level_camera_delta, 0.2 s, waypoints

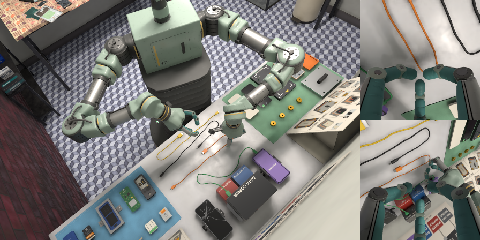R -55 910 453, 64 77 -6, 76 -64 -7, 32, tips 0 -24 147, 21 12 146, -21 12 146. L 105 1043 461, 0 100 0, -66 0 75, 13, tips 0 15 133, 12 -7 132, -12 -7 133. Base. Camera 1873, -11 87 48, 99 12 0

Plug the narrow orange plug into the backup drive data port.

R500500500500500500501t500500500i500500500m499501500 L501522497500508500501t500500500i500500500m500500500 B500500500
